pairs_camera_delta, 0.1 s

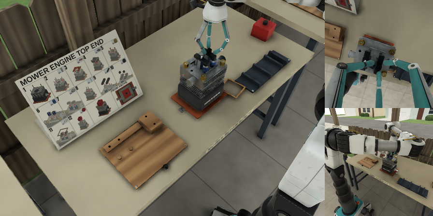R 176 -219 1156, 0 62 79, 86 -41 32, 30, tips 0 -21 199, 18 10 199, -18 11 199. Base. Camera 1024, 0 -62 -79

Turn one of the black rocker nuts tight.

position x=+0 y=+0 z=-1 rotation rx=-0.1 ry=-20.1 rz=-25.5 grip=+1 thumb thumb_x=+0 thumb_y=+0 thumb_z=+0 index index_x=+0 index_y=+0 index_z=+0 middle middle_x=+0 middle_y=+0 middle_z=+0 | base forward=+0 left=+0 turn_left=+0.0
